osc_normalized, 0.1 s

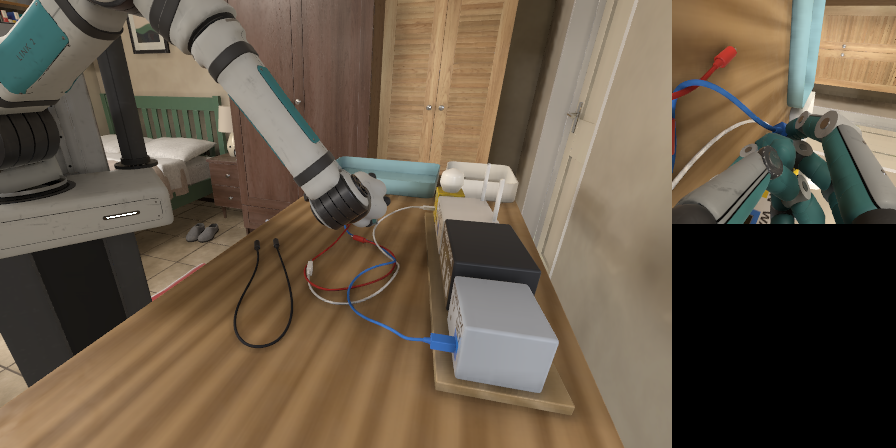R 315 595 925, -58 76 -31, 51 63 58, 24, tips 0 32 89, 12 0 143, -3 -11 124, 8 -14 107, -12 -2 144. Base. Camera 833 140 1162, -75 52 -40, 57 82 1

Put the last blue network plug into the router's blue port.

[0.051, 0.017, -0.003, -0.005, 0.069, -0.080, 0.60, 0.000, 0.000, 0.000, 0.000, 0.000, 0.000, 0.000, 0.000, 0.000, 0.000, 0.000, 0.000, 0.000, 0.000, 0.000, 0.000, 0.000, 0.000]
